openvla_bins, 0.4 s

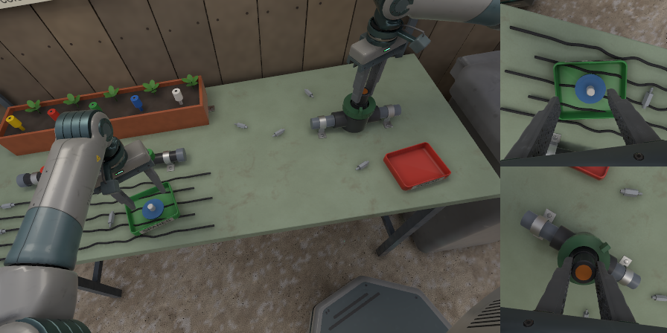R 302 -196 765, 9 52 85, -86 47 -20, 33. L -260 73 711, 9 52 85, -86 47 -19, 70. Base. Camera 706, -9 -52 -85

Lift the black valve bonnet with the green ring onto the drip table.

126 118 111 128 128 128 48 123 138 143 127 127 129 60 128 128 128
